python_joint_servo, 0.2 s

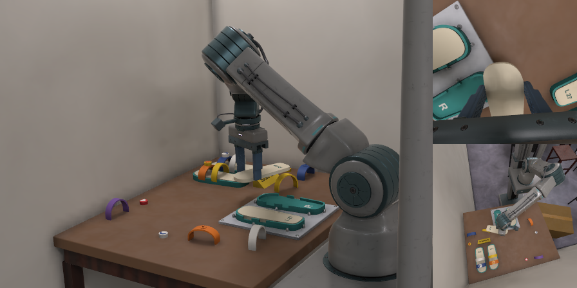R joints 4 54 -54 87 47 63 44, 525 -344 83, 0 0 -100, 93 -38 0, 60. Torso joints 485. Base. Camera -406 1165 665, 54 -79 -27, -83 -55 -5
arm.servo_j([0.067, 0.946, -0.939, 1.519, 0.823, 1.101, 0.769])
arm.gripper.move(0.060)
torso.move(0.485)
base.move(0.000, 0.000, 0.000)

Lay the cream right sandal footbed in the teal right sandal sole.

arm.servo_j([0.053, 0.947, -0.969, 1.555, 0.847, 1.103, 0.902])
arm.gripper.move(0.050)
